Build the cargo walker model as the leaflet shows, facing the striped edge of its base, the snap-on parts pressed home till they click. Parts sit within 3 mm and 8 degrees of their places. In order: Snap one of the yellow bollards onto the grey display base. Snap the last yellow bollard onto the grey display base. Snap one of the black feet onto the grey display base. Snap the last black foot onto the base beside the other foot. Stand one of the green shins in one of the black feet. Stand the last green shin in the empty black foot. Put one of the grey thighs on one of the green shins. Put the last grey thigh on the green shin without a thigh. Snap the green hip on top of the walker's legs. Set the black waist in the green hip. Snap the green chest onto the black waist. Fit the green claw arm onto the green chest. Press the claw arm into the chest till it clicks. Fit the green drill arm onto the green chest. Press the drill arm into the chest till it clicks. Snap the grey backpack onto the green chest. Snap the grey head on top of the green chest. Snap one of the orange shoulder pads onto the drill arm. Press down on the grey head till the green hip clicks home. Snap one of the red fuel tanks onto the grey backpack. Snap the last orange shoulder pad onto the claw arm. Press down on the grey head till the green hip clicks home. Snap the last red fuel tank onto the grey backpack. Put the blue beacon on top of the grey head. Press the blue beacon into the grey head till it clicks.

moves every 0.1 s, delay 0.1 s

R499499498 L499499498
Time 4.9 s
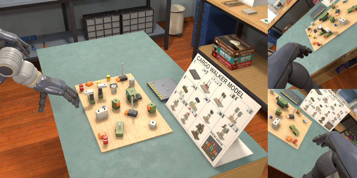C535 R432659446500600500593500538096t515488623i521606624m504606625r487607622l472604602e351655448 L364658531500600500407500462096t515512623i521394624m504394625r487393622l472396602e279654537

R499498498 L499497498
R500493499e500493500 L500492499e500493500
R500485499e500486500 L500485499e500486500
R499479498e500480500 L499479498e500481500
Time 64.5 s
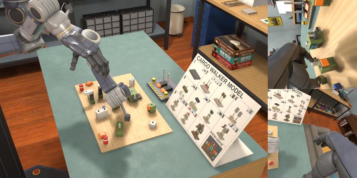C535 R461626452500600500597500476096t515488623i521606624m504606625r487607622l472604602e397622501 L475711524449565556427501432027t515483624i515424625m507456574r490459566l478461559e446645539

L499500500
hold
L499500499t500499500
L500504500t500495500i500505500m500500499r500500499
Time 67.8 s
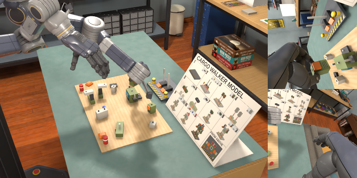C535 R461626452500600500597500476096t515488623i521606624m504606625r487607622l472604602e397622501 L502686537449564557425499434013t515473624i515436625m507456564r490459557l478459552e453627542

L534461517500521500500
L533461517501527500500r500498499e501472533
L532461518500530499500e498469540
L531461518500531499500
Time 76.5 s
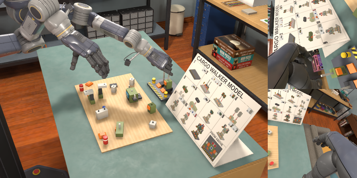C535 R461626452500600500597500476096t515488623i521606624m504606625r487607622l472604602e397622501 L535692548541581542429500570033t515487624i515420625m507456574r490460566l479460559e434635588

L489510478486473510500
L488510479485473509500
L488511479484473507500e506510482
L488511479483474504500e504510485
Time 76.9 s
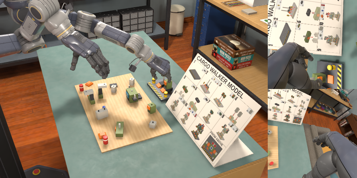C535 R461626452500600500597500476096t515488623i521606624m504606625r487607622l472604602e397622501 L530697539512594532406499535033t515487624i515420625m507456574r490460566l479460559e438640579

L488511480483474503500
L487511480483473502500
L486511480482473500500
L486511480482474497500
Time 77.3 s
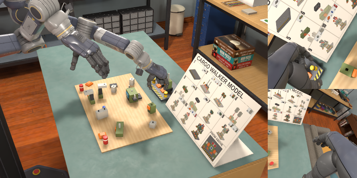C535 R461626452500600500597500476096t515488623i521606624m504606625r487607622l472604602e397622501 L524703529499600508400500494033t515487624i515420625m507456574r490460566l479460559e436648574

L486512480483474496500e490520491
L486511481485475495500e491518491
L487509484488479494500
L490506488491485495500
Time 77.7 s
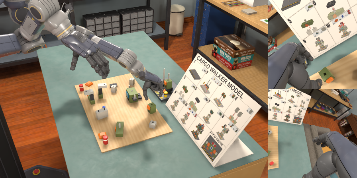C535 R461626452500600500597500476096t515488623i521606624m504606625r487607622l472604602e397622501 L519708520508598484410500457033t515487624i515420625m507456574r490460566l479460559e431657570

L494503492495491497500
L497501496498496499500
hold
hold
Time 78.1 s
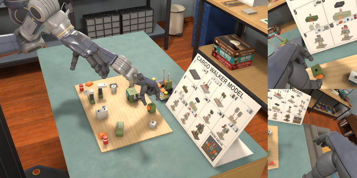C535 R461626452500600500597500476096t515488623i521606624m504606625r487607622l472604602e397622501 L517709517514597478415500447033t515487624i515420625m507456574r490460566l479460559e430659569

hold
hold
L499500500
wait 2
L499499500
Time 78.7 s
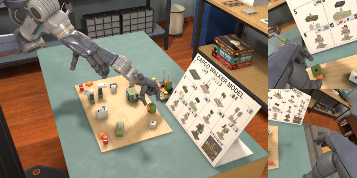C535 R461626452500600500597500476096t515488623i521606624m504606625r487607622l472604602e397622501 L517710517514597478415500447033t515487624i515420625m507456574r490460566l479460559e430659569

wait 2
L499502499t500497500i500503500
L499506499t500492500i500507500m500500498r500500498l500500499
L499513499t500497500i500503500m499500500r500499500l500501500
L499517499t500502500i500498500r500500501
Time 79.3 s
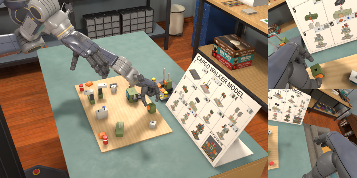C535 R461626452500600500597500476096t515488623i521606624m504606625r487607622l472604602e397622501 L517713517514597478415500447026t515482624i515425625m506456573r490460565l479461559e429660568

L498514499m500500501l500500501
L498508500
hold
hold
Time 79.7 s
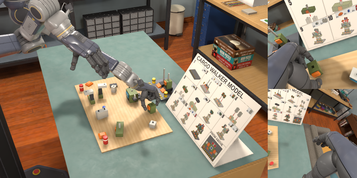C535 R461626452500600500597500476096t515488623i521606624m504606625r487607622l472604602e397622501 L517718517514597478415500447032t515486624i515421625m506456574r490460566l478461560e428661567

L499499499
hold
Lt500495500i500504500
Lt500494500i500505500
Li500505500
Lt500496500i500505500
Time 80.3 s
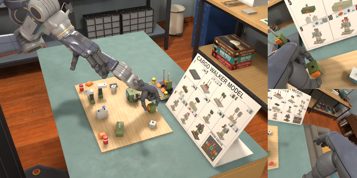C535 R461626452500600500597500476096t515488623i521606624m504606625r487607622l472604602e397622501 L517718517514597478415500447026t515482624i515425625m506456574r490460566l478461560e428661567

Lt500497500i500505500
Lt500497500i500504500
Lt500497500i500505500
Lt500499500i500503500
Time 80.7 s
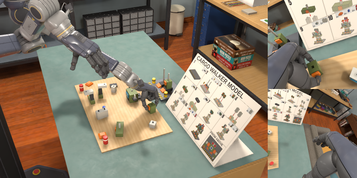C535 R461626452500600500597500476096t515488623i521606624m504606625r487607622l472604602e397622501 L517718517514597478415500447021t515479624i515429626m506456574r490460566l478461560e428661567

Lt500493499i501508498m500500498r500500498l501500498
Lt501487498i502512497m500500497r500500497
L499498500t501486497i502513497m500500497l501500497
L499494500t501485497i501513497m500500497r500500497
L499488500t501485497m500500497r500500497l501500497
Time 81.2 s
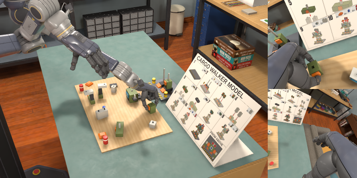C535 R461626452500600500597500476096t515488623i521606624m504606625r487607622l472604602e397622501 L517717517514597478415500447019t515478624i516431625m506456571r490460563l479461557e428661567

L500478504i501514497m500500497r500500497e504492507
L502469511500501500500m500500497r500500497l500500498e505489512
L507469522500502500500m500500497r500500497l500500498e502488516
L511472533500503500500e500488519
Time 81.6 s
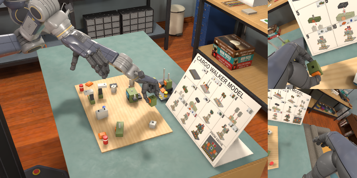C535 R461626452500600500597500476096t515488623i521606624m504606625r487607622l472604602e397622501 L519706523513597478415500448019t515477624i515431625m507456567r491460560l479461554e429657572

L514473541500504500500m500500497r500499498l500499498e498487522
L515473545500504500500e498485522
L515473546500504500500e499483520
L515473546500504500500m500499499r499499499l500499499e500482518
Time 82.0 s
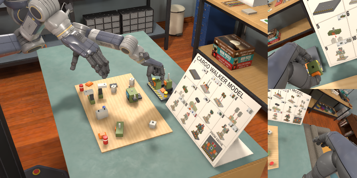C535 R461626452500600500597500476096t515488623i521606624m504606625r487607622l472604602e397622501 L526694542512597477412500453019t515477624i515431625m507456564r491459558l479460552e428651582

L515473546500504500500e501482516
L515473545500503500500e503482513
L513478541500503499500m500499499r500499499l500499499e503483510
L511485534500503499500
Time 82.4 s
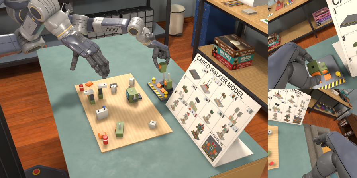C535 R461626452500600500597500476096t515488623i521606624m504606625r487607622l472604602e397622501 L533683562511597477409500458019t515477624i515431625m507455563r490459557l478459551e429643588

L507499523
L503511511500501500500
L500512503
L499508500
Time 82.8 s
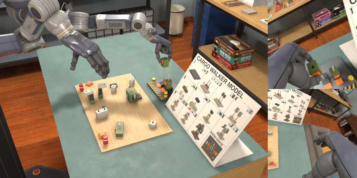C535 R461626452500600500597500476096t515488623i521606624m504606625r487607622l472604602e397622501 L536686569510597476408499460020t515477624i515431625m506455562r490458556l478458551e429643588

L498504499
hold
hold
hold
L499500499501500500500
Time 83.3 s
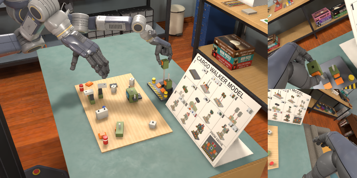C535 R461626452500600500597500476096t515488623i521606624m504606625r487607622l472604602e397622501 L536687569510597476408500460020t515477624i515431625m506455562r490458556l478458551e429643588

L499502499
L499502498
L498502498
L498502499
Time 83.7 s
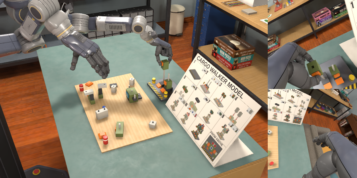C535 R461626452500600500597500476096t515488623i521606624m504606625r487607622l472604602e397622501 L536689569510597477408500460020t515477624i515431625m506455562r490458556l478458551e429644588

L498502500
L499502499
L499501499
hold
